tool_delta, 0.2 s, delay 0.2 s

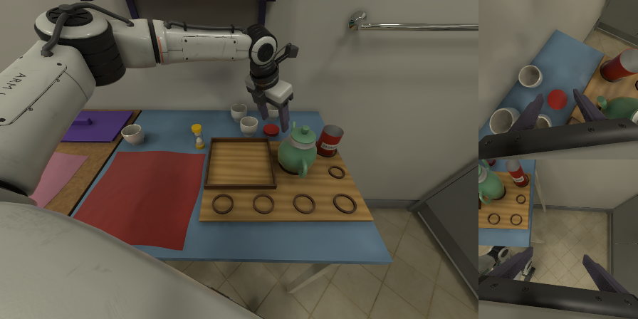R 441 228 80, 3 97 25, 99 0 -12, 128. L 118 356 498, 30 92 25, 64 0 -77, 77. Base. Camera 1187, 0 74 68, 100 0 0

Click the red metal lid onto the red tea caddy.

R500500500500500500500 L497498500500498500500 B500500500
